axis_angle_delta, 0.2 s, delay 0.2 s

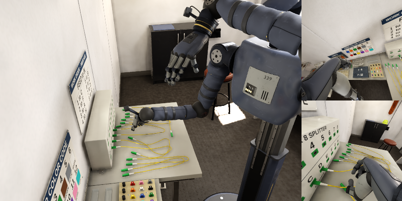R 432 -511 975, 35 -27 -90, -61 -79 0, 7, tips 17 31 107, 18 63 108, 6 43 74, -10 41 66, -21 39 59. L 431 -86 1471, 0 0 -100, -100 0 0, 96, tips 15 12 123, 21 -106 124, 4 -106 125, -13 -107 122, -28 -104 102. Base. Camera 863 419 1787, -44 -73 -53, -84 54 -5

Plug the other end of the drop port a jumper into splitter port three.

right position: -0.6 5.5 -3.9; rotation: 0.00 0.03 -1.00 17.7; gripper: 0.7; thumb: 0.0 0.0 0.0; index: 0.0 0.0 0.0; middle: 0.0 0.0 0.0; ring: 0.0 0.0 0.0; little: 0.0 0.0 0.0
left position: 0.2 0.1 0.0; rotation: -0.52 0.85 0.11 0.1
base: 0.0 0.0 0.0
